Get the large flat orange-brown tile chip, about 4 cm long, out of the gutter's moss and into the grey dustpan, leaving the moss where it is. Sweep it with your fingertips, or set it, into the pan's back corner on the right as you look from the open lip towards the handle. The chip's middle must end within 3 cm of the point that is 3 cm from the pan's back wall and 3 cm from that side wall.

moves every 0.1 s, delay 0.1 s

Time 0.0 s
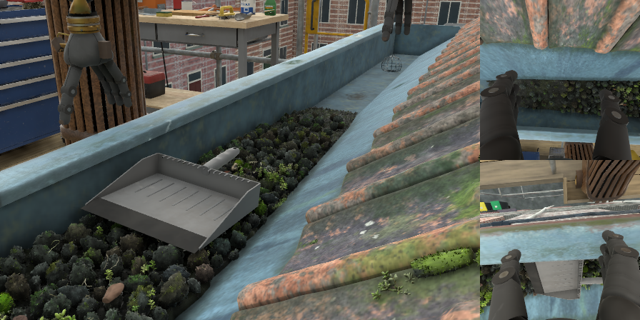C522 R428565477500600500549500587126t500425645i523574647m500574647r477574647e359457461 L601539563500600500451500413126t500576645i523426647m500426647r477426647e527496605

hold
Ri500503499r500503499
Ri500511495r500511495
Ri500517491r500517491
Ri500519489r500519489
Ri500517489r500517489
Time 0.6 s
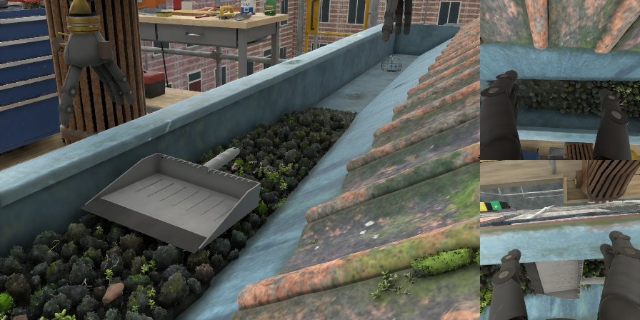C522 R428565477500600500549500587126t500425645i523585641m500574647r477585641e359457461 L601539563500600500451500413126t500576645i523426647m500426647r477426647e527496605

Ri500512491r500512491
Ri500509493r500509493
hold
Rt500501500m500499500
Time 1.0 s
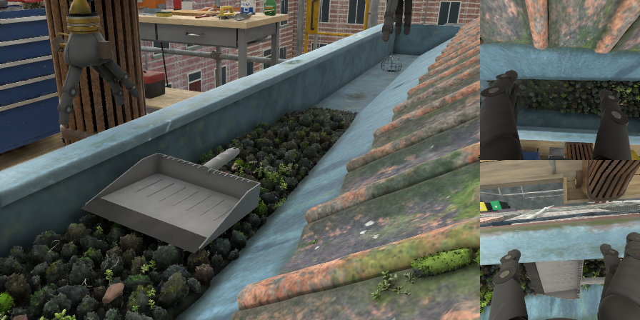C522 R428565477500600500549500587126t500424645i523601630m500574647r477601630e359457461 L601539563500600500451500413126t500576645i523426647m500426647r477426647e527496605

R502499497500502500500t500509500m500491500
R506499491500504499500t500512500m500488500
R512498480500508498500t500511500m500489500
R518497468500514497500t500509499m500490499
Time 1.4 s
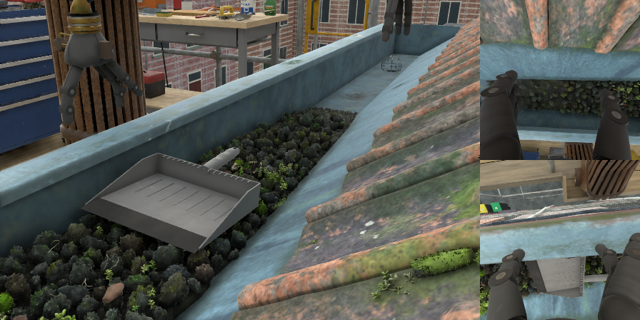C522 R429564475500600500551500586117t500431646i523603629m500566647r477603629e359458462 L601539563500600500451500413126t500576645i523426647m500426647r477426647e527496605

R523497456499519496500t500508499m500489499
R525497448499522496500t500507500m500489500
R524498444499523496500t500506500m500488500
R523499442498523495500t500507500m500487500
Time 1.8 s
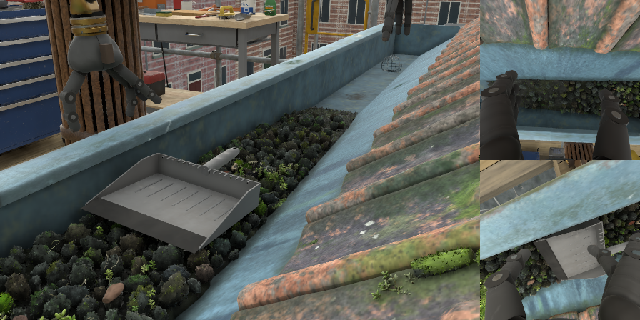C522 R438563457505600499572497569094t500441645i523603629m500553646r477603629e357470466 L601539563500600500451500413126t500576645i523426647m500426647r477426647e527496605

R521500441497524496500t500508500m500488500
R519500440497524496500t500509500m500488500
R517501439496524496500t500509500m500488500
R514502438496524497500t500509500m500488500
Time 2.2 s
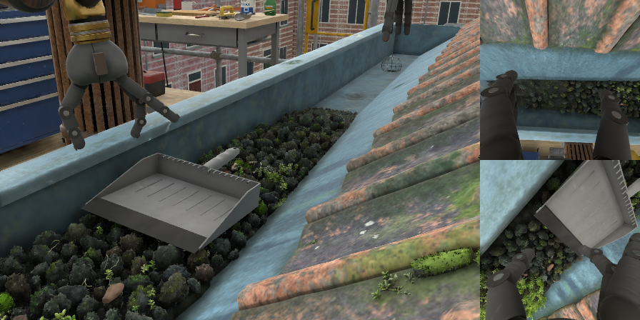C522 R449563428511599493593492536070t500449645i523603629m500537647r477603629e365489470 L601539563500600500451500413126t500576645i523426647m500426647r477426647e527496605

R513503438495523497500t500509500m500488500
R512504438495523497500t500509500m500494500
R510505443495522498500t500510500m500495500
R508505449495520499500t500511500m500496500
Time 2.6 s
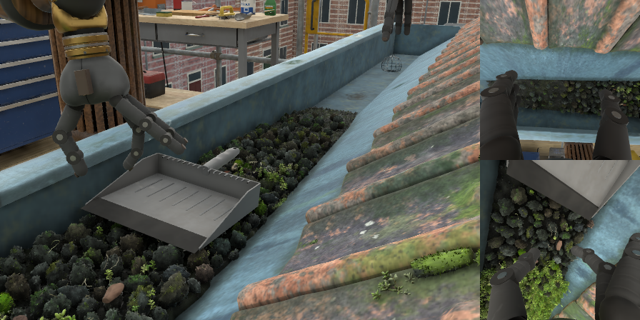C522 R454565401512598485599489502049t500459645i523603629m500526647r477603629e384500470 L601539563500600500451500413126t500576645i523426647m500426647r477426647e527496605

R505505458495516499500t500512500
R503504467496512499500t500512500
R501503477497509500500t500505499m500493498
R500502485497506500500t500514496i500497503m500478492r500497503
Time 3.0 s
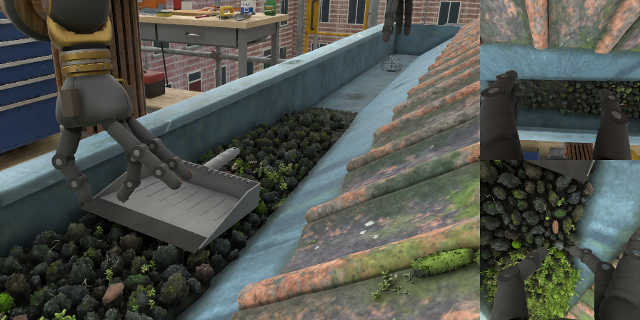C522 R457567385509597479597486481034t500471645i523603629m500522647r477603629e402500467 L601539563500600500451500413126t500576645i523426647m500426647r477426647e527496605

R500501492t500504499i500499500m500496499r500499500
Rt500512497i500498502m500489496r500498502
Rt500499501i500502498m500513504r500502498
hold
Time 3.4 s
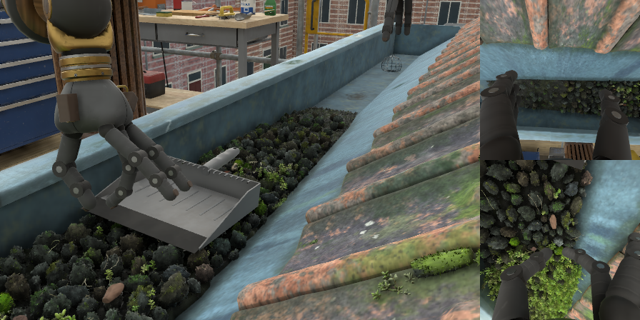C522 R457568382508597477596486477013t500480643i523601630m500510643r477601630e406500467 L601539563500600500451500413126t500576645i523426647m500426647r477426647e527496605

Rt500496502
Ri500502498r500502498
hold
R500504500e501505500 L499504500e500506500
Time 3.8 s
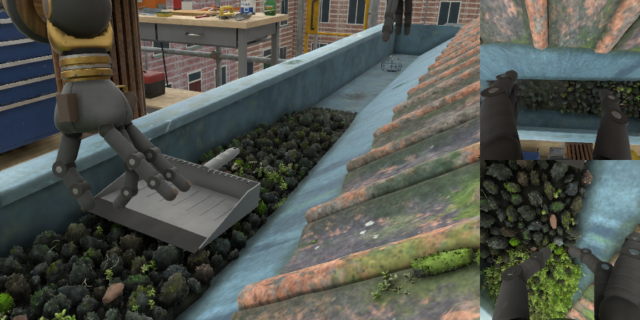C522 R457568382508597476596486477027t500477645i523601631m500521646r477601631e406500467 L601539563500600500451500413126t500576645i523426647m500426647r477426647e527496605

R500513500e501513500 L499512501e500514500
R500521500e502519500 L500521501e500520500
R500525499e503521500 L501525500e500521500
R500524500e502521500 L500525500e500521500
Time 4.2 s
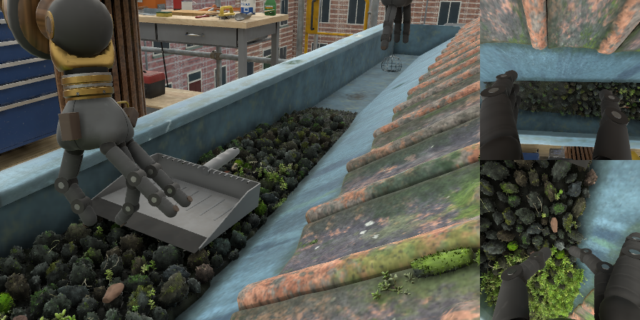C522 R457575382508597476596486477028t500476645i523601631m500522646r477601631e406505467 L601545564500600500451500413126t500576645i523426647m500426647r477426647e527501605

R500520500e500520500 L500520500e500520500
R499518500e500520500 L499518500e500520500
R499518500e500520500 L499518500e500520500
R499516501e498520500 L499516500e500520500
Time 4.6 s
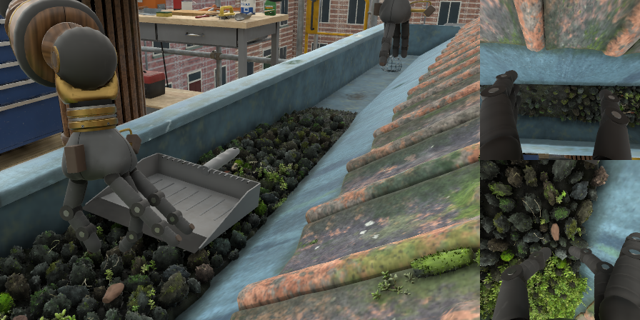C522 R458583382508597476596486477028t500476645i523601631m500522646r477601631e407514467 L601554563500600500451500413126t500576645i523426647m500426647r477426647e527510605

R499509500e497515499 L500509500e501515500
R500502500
hold
hold
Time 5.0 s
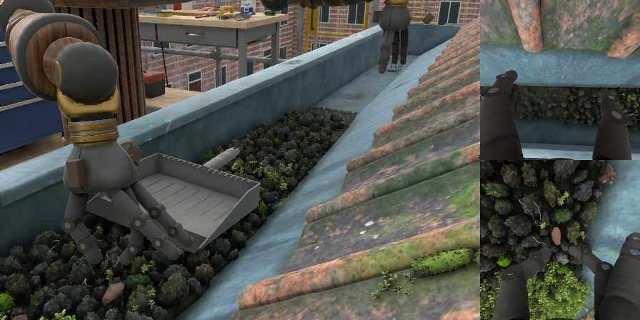C522 R457588381508597476596486478028t500476645i523601631m500522646r477601631e406520467 L601559563500600500451500413126t500576645i523426647m500426647r477426647e527516604

hold
R500501500
R500504500
R500508499
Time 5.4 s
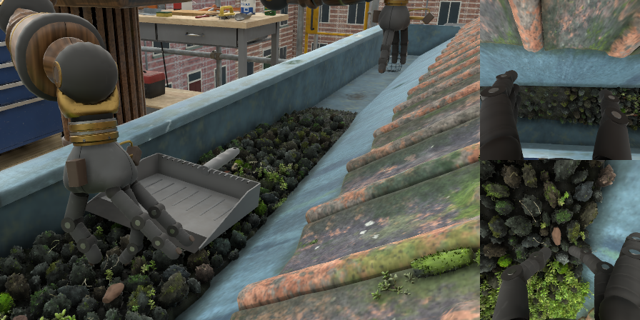C522 R457588382508597476596486477028t500476645i523601631m500522646r477601631e406520467 L601558563500600500451500413126t500576645i523426647m500426647r477426647e527516605

R499513499
R499517499
R500519498
R500518498
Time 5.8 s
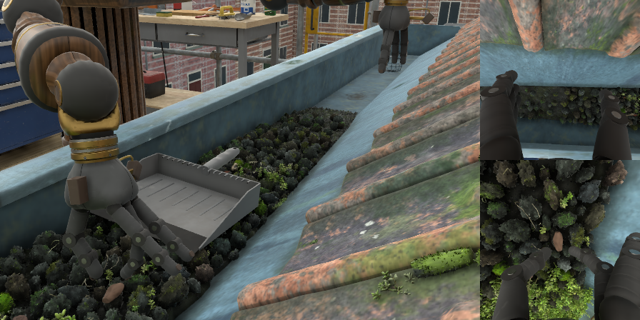C522 R457593381508597477596486477028t500476645i523601631m500522646r477601631e409520467 L601558563500600500451500413126t500576645i523426647m500426647r477426647e527516605

R500515498
R500511498t500504500i500502498m500496500r500502498
R500507500t500505500
R500504501t500505500m500496500
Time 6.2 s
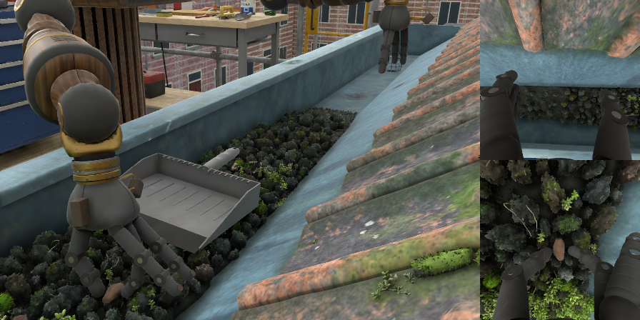C522 R457600380508597476596486477026t500477645i523601631m500521646r477601631e414520467 L601558563500600500451500413126t500576645i523426647m500426647r477426647e527516605

R500503500t500505500i500502498m500496501r500502498
Rt500505500m500496501
Rt500505500m500496500
Rt500501500m500497500
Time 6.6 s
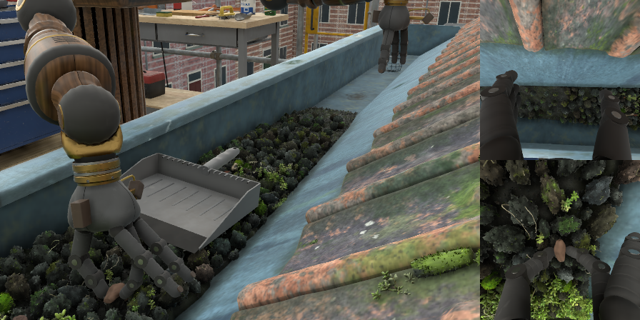C522 R458601380509597476596485478016t500483645i523600631m500516647r477600631e415519467 L601558564500600500451500413126t500576645i523426647m500426647r477426647e527516605

Rt500503499i500502498m500494498r500502498
Rt500506498i500499500m500489496r500499500
Rt500508496i500496503m500486494r500496503
Ri500494505r500494505
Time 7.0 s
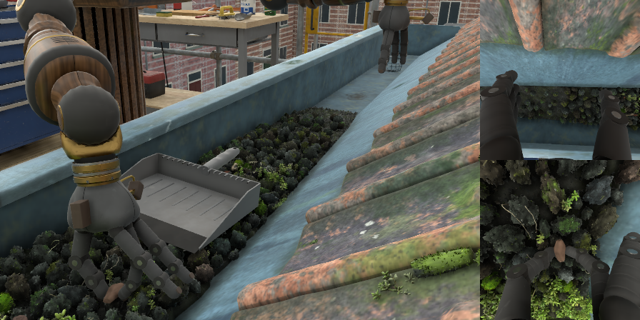C522 R457601380509597476596486478014t500484645i523599632m500515647r477599632e415519467 L601558564500600500451500413126t500576645i523426647m500426647r477426647e527516605

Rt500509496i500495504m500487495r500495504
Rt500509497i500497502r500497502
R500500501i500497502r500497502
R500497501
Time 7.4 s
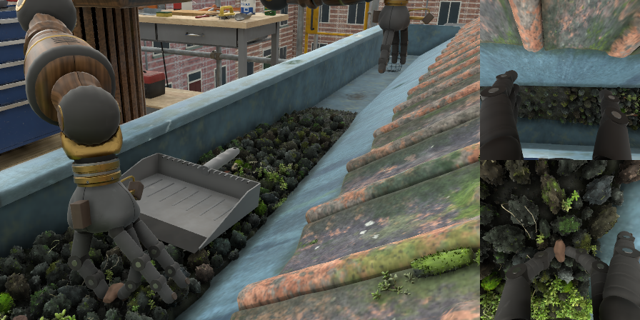C522 R457601380509597476596486478013t500484644i523591639m500514646r477591639e415519467 L601558563500600500451500413126t500576645i523426647m500426647r477426647e527516605

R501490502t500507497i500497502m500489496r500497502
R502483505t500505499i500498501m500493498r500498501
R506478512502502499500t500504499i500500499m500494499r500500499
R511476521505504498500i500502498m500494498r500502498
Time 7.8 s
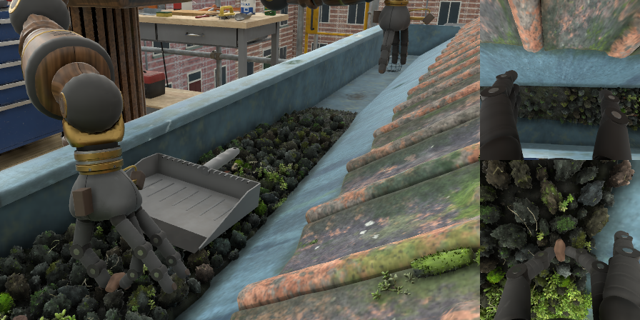C522 R458596382508597477596486477013t500484645i523588641m500515647r477588641e412521468 L601559563500600500451500413126t500576645i523426647m500426647r477426647e527516605

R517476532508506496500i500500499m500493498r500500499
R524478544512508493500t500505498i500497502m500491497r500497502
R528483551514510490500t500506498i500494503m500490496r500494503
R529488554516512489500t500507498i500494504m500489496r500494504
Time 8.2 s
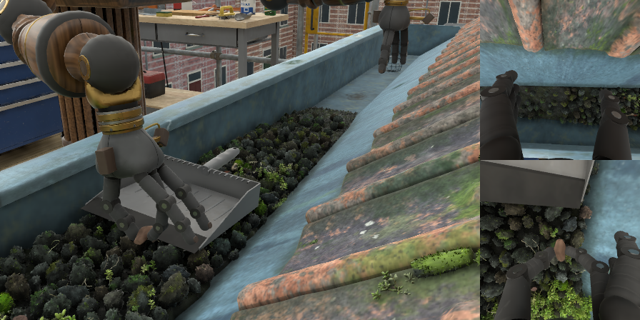C522 R467586398515598488592482465013t500484645i523587640m500515647r477587640e404523469 L601559563500600500451500413126t500576645i523426647m500426647r477426647e527516604

R529493555516513488500t500508497i500494503m500488495r500494503
R530498555516513487500t500509497i500495503m500487495r500495503
R529503554514512487500
R527507550512511488500t500508497i500497501r500497501
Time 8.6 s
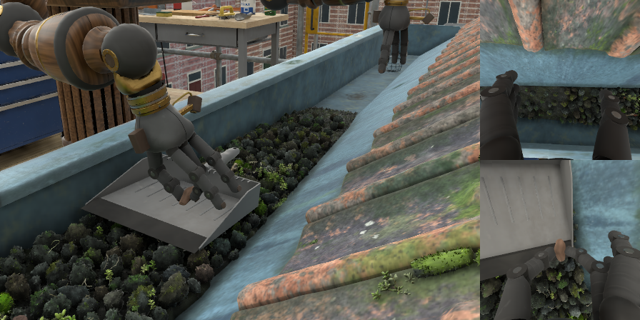C522 R480584422531595506580477444013t500485645i523581644m500515647r477581644e398527474 L601558563500600500451500413126t500576645i523426647m500426647r477426647e527516604

R524510545510509490500
R520513538508507492500
R516516529505505495500t500505498m500490496
R512517522t500503499i500503499m500494498r500503499
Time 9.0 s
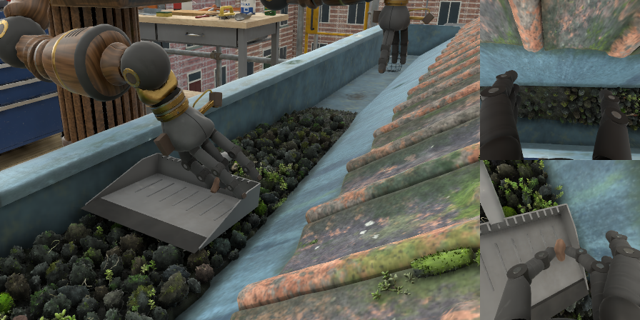C522 R491589440545588513568475432013t500485645i523578645m500515647r477578645e395534482 L601558563500600500451500413126t500576645i523426647m500426647r477426647e527516605

R508517515i500506497r500506497
R504515509i500507497r500507497
R502511505i500506497r500506497
R500508502
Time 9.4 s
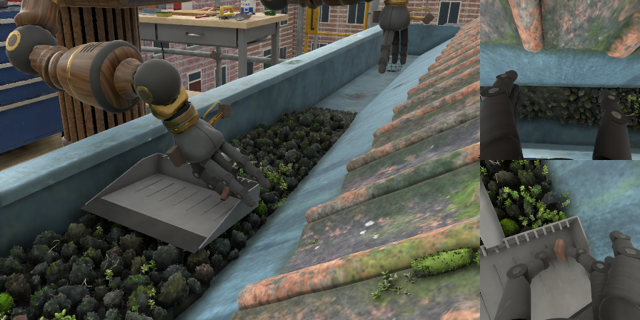C522 R494596446546588513568475431013t500484645i523584642m500515647r477584642e397539488 L601559563500600500451500413126t500576645i523426647m500426647r477426647e527516605

R500504500i500503498r500503498
hold
hold
hold
R500502501
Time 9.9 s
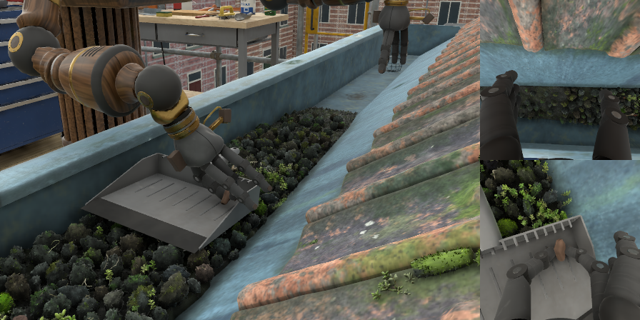C522 R494597446546588513568475431013t500484645i523587640m500515647r477587640e398539489 L601559563500600500451500413126t500576645i523426647m500426647r477426647e527516605

R501504501
R501503501
R501501500t500503499m500495498
R501501500t500501500m500498500
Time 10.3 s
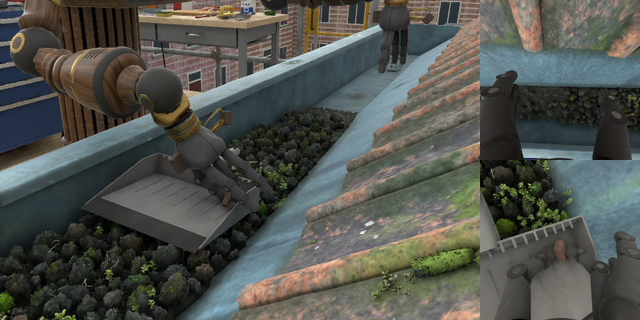C522 R494599447546588513568475431013t500484645i523588640m500515647r477588640e399540489 L601558563500600500451500413126t500576645i523426647m500426647r477426647e527516605

R500501500t500499500m500501500
Rt500497500m500502500
Rt500496500m500503499
Rt500494500m500504499
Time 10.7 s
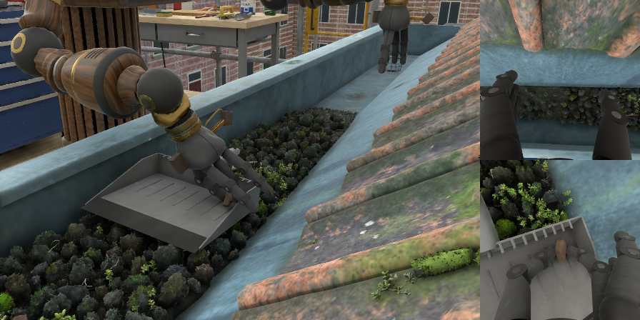C522 R495599447546588513568475431016t500484645i523588640m500517647r477588640e399540489 L601558563500600500451500413126t500576645i523426647m500426647r477426647e527516605

Rt500493501i500507495r500507495
Rt500492501i500511493m500502500r500511493
Rt500492501i500511493r500511493
R500497501t500492501i500508494r500508494
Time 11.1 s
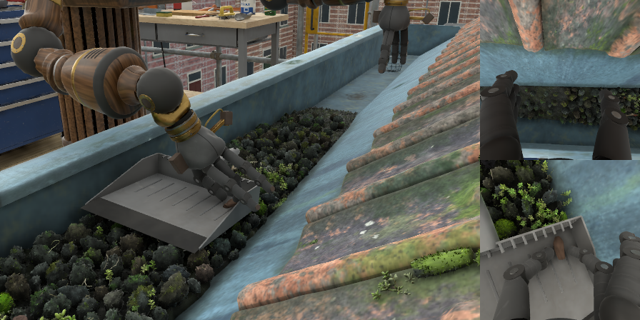C522 R495599447546588513567475431022t500481644i523596635m500521647r477596635e399540489 L601558563500600500451500413126t500576645i523426647m500426647r477426647e527516605

R500491501i500504496r500504496
R499481500t500497501i500504497r500504497
R498473499t500496500m500505500
R495466499t500492500m500511500
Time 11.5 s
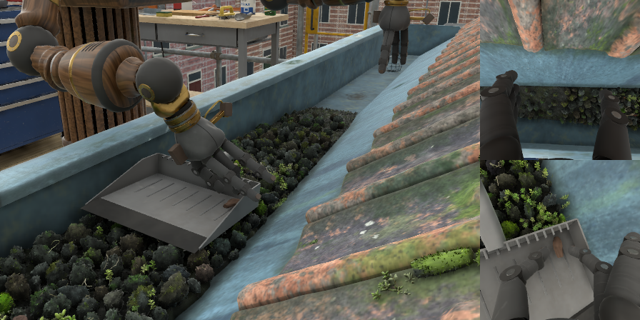C522 R494595447546588513568475431029t500475645i523599632m500521647r477599632e397539488 L601559563500600500451500413126t500576645i523426647m500426647r477426647e527516605

R491462498
R486462497
R483466497
R483473497
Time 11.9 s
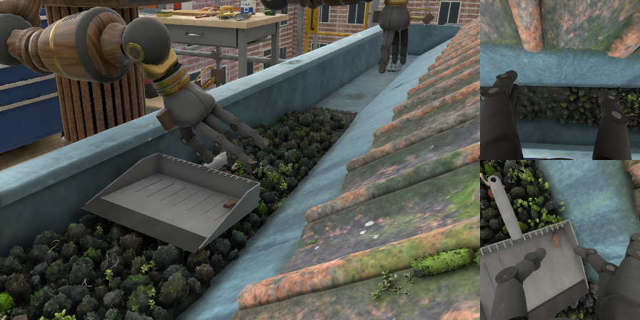C522 R490577446546588512567475431046t500467645i523603629m500531647r477603629e390533481 L601559563500600500451500413126t500576645i523426647m500426647r477426647e527516605

R484480497
R488487498
R492493499
hold
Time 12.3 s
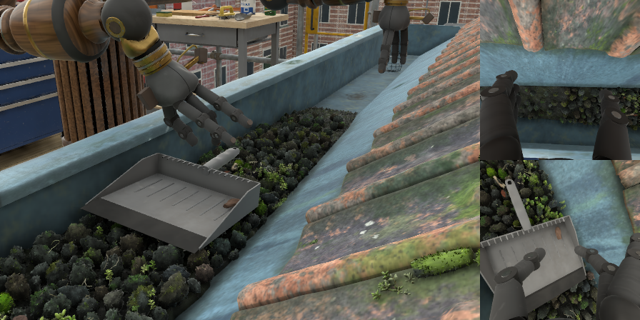C522 R484569445546588513568475431047t500467645i523603629m500532647r477603629e380523475 L601558563500600500451500413126t500576645i523426647m500426647r477426647e527516604

R499499500
hold
hold
hold
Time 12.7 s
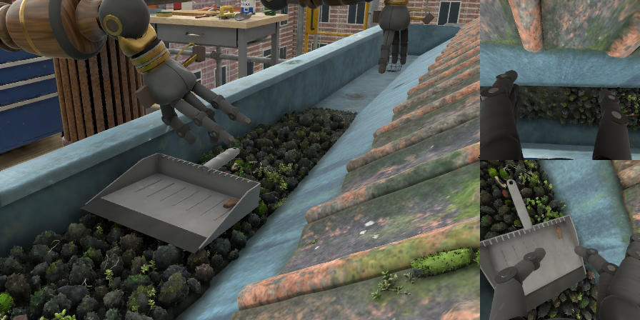C522 R483569444546588513568475431047t500467645i523603629m500532647r477603629e379522474 L601558563500600500451500413126t500576645i523426647m500426647r477426647e527516605

hold
hold
hold
hold
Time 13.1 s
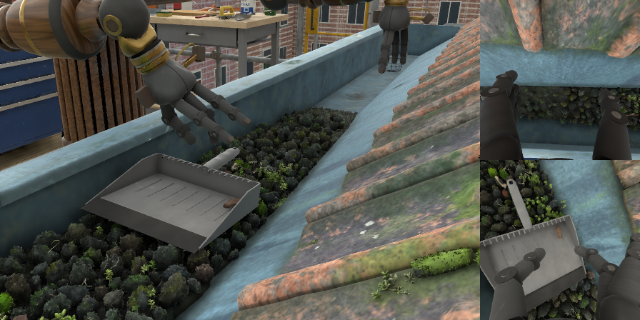C522 R483569444546588513568475431047t500467645i523603629m500532647r477603629e379522474 L601558563500600500451500413126t500576645i523426647m500426647r477426647e527516605

done
